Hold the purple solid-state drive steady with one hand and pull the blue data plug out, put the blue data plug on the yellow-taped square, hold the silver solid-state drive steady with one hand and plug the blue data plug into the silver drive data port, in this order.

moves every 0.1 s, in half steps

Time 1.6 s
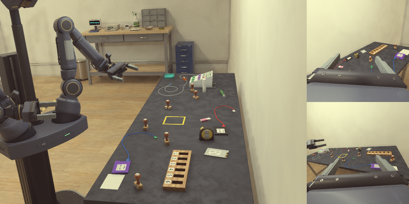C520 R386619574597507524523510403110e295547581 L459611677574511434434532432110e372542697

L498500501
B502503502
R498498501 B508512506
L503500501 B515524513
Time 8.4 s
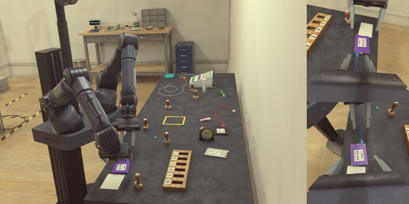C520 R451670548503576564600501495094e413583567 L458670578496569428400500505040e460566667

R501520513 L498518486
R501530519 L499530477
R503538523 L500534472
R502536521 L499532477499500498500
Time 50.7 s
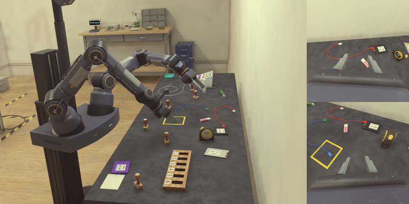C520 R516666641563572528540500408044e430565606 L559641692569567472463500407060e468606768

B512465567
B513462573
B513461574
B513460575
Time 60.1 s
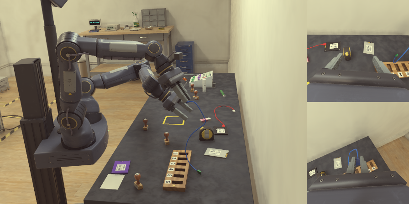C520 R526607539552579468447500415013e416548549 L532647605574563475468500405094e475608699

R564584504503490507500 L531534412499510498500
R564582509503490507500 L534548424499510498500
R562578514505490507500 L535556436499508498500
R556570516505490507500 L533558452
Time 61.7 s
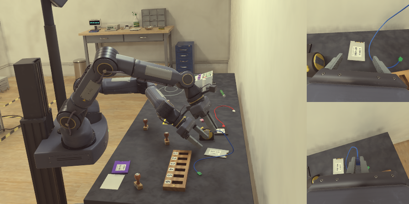C520 R551638544547586479461500408013e449564548 L546671582573561470461500408094e479625674

L500496504
hold
hold
hold
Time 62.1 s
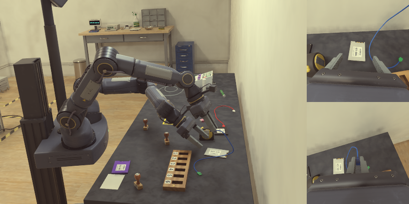C520 R551638544547586479461500408013e449564548 L546671582573561470461500408094e479625674

R506512510 L501504502500500500492
R519530520501500502500 L506510500
R532546530501500504500 L510516498
R538556536502498506500e555542525 L512516497
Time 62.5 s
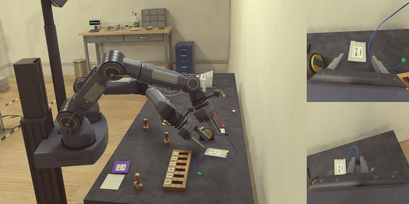C520 R556646548545587480461500408013e455568550 L548674582573562470461500408086e479626673

R543566543502498506500 L510516498
R549574547502500506500 L511518500
R549574547502500506500 L511518500
R546570544501500504500 L508514499
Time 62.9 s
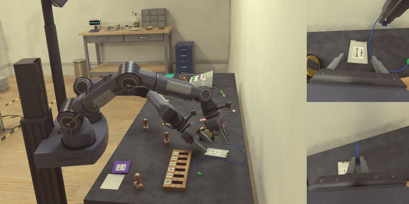C520 R567662558541590482461500408013e468581556 L551678581573562470461500408086e478628671

R540566540503500503500 L504512499
R533556534503500503500 L503512501
R526550526501500504500 L502510499
R516542519 L502508499
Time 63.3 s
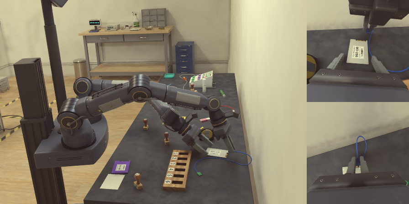C520 R574674563538591484461500408013e477596562 L552680581573562470461500408086e478630670

R507532512 L500504500
R503524507500500500500 L498504501
hold
R498502501
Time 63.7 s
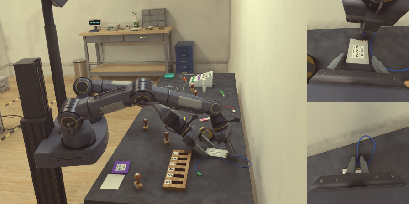C520 R576680565538591484461500408013e480601564 L552682581573562470461500408086e478631669

hold
hold
R496502501 L499498503500500500460
R494506502 L499498503500500500460
R493508503 L498498501498500501460
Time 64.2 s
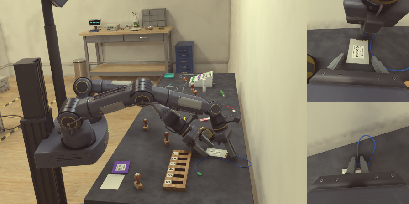C520 R575681565538591484461500408013e480601564 L552682581573562470461500408082e478631669

R493506503 L498498501498500501460
R494504502 L496498501500500500460
R494502502 L496498501500500500490
L498498501500500500490
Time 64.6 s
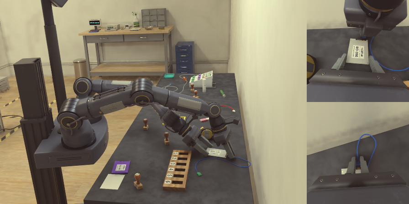C520 R575682565538591484461500408013e479601563 L552682581572562469461500408069e478631669

L499498503500500500490
hold
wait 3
R495500504501500502500
R493502505
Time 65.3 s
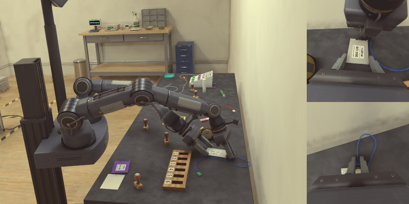C520 R574682566537591484461500408013e479601563 L552682581572562469461500408069e478631669

R491500504
R491498504
R491498504
R491498504
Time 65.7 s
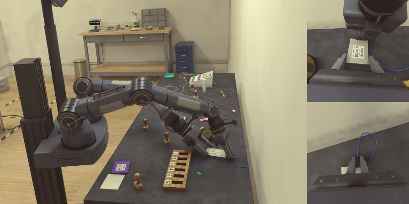C520 R573683566537591484461500408013e479599563 L552682581572562469461500408069e478631669

R489498504 L500498500
R486498508500502500500 L504500500
R484498509 L506500500
R481498512 L508500499
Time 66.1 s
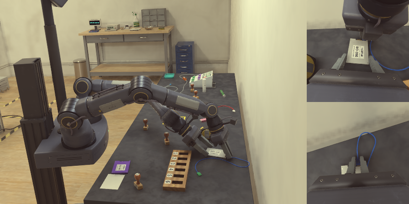C520 R572682566539591483460500408013e478597563 L552682581572562469460500408069e478631669

R481498512 L510502498
R483498511
hold
hold
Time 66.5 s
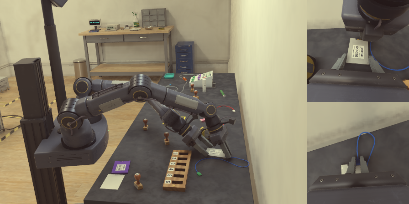C520 R571682566539590483460500408013e478596563 L552682580572562469460500408069e478631669

R489502511 L507500501
R494502507 L505500502e499514496
R500502504 L503498501e498512501
R503500501 L501498502
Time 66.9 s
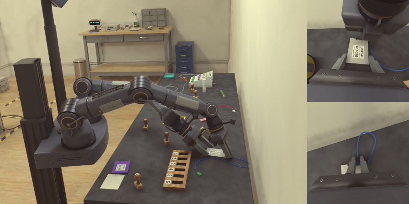C520 R572682567537591484460500408013e478598563 L552682581572562470461500408069e478632669

R502500499
R502498499
hold
L496498501
R500498500499500498521 L496498501499502498517
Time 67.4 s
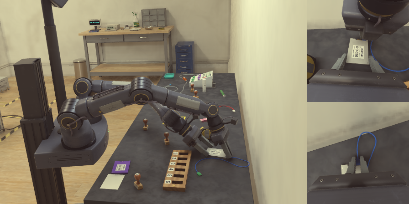C520 R572682567537592484460500408013e479599563 L552682581572562470461500408069e478632669

hold
hold
L496498501500500500500
hold
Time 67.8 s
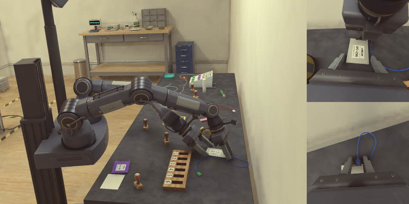C520 R572683567537591484460500408034e479599563 L552682581572562469461500408086e478632670

R498498501
R496494501 L496494501
R496480501 L489482504
R494462500 L482468509
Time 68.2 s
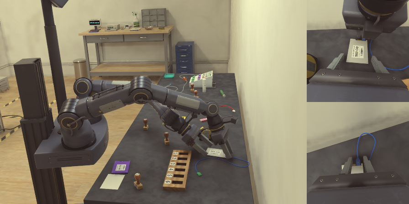C520 R572680566537591484460500408034e478598563 L551679581572562469461500408086e478631670

R487444499499500498500e487462499 L471452514
R479434496499500496500e477446496 L462440518501500502500
R468426489497500493500 L450434520501500504500
R455428486496500489500 L444436522501500504500
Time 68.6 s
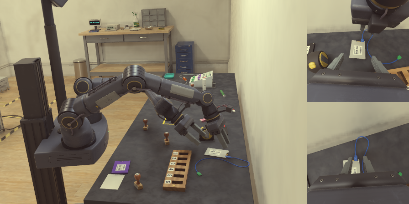C520 R567666565541589482460500408034e472586561 L542667585572563470461500408086e479623677

R451434481495500487500 L444442522502500506500
R451444481496500489500 L449446523502500506500
R457456485496500491500 L456456520502500506500
R465462488497500493500 L462464518
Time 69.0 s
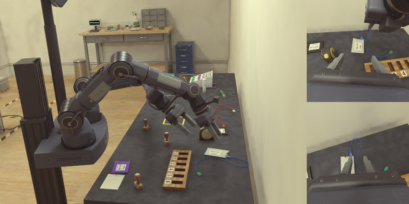C520 R557655561549585480461501408034e461571558 L532657589569566470461500408086e478615683

R472468490495500493500 L468470513501500504500e497488514
R478476494496500495500 L476480510
R486486497 L487488505
L494494502
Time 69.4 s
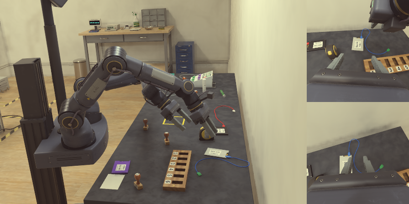C520 R554651560551583478461500408034e456566558 L528653591568567471461500408086e477612686

hold
hold
hold
hold
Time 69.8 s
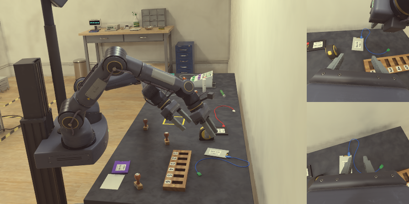C520 R554651559551583478460500408034e456566558 L528653591568567471461500408086e477612686

hold
hold
hold
hold
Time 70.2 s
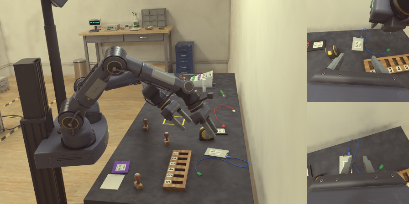C520 R554651559551583478460500408034e456566558 L528653591568567471461500408086e477612686

done
